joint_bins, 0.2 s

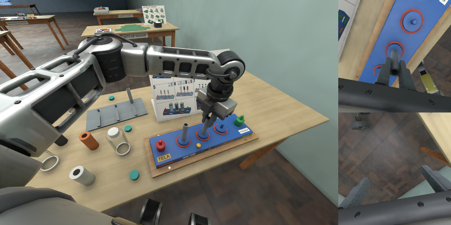R joints 138 90 -119 112 -83 107 -72, 329 -431 228, 1 0 -100, 100 9 1, 110. L joints 92 6 -94 84 -87 86 38, 426 -46 126, 0 0 -100, -64 -77 0, 17. Torso joints 349. Base. Head 15 46. Camera 117 21 464, 67 18 -72, 26 -97 0

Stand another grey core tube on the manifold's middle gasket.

128 128 128 128 128 128 128 255 130 128 129 128 129 129 128 21 128 128 128 128 128 128
